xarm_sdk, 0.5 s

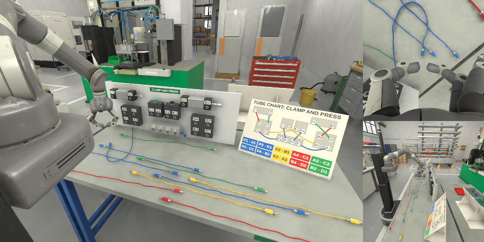R 599 226 922, -2 3 -100, -48 88 3, 14, tips 0 -20 157, 30 125 157, 0 18 160, -30 125 157. Base. Camera -166 -378 1392, 87 19 -45, 21 -98 -2
arm.set_servo_cartesian([599.4, 225.6, 922.4, 178.0, -0.4, -151.3])
arm.set_gripper_position(80)
arm.move_thumb(0.0, -20.1, 157.2)
arm.move_index(30.3, 125.0, 156.8)
arm.move_middle(0.0, 17.5, 159.7)
arm.move_ring(-30.3, 124.6, 156.8)
base.move(0.0, 0.0, 0.0)

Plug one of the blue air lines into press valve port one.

arm.set_servo_cartesian([600.6, 229.3, 852.7, 178.1, 0.0, -151.1])
arm.set_gripper_position(81)
arm.move_thumb(0.0, -20.9, 157.4)
arm.move_index(30.3, 124.4, 157.3)
arm.move_middle(0.0, 17.7, 159.8)
arm.move_ring(-30.3, 124.7, 156.7)
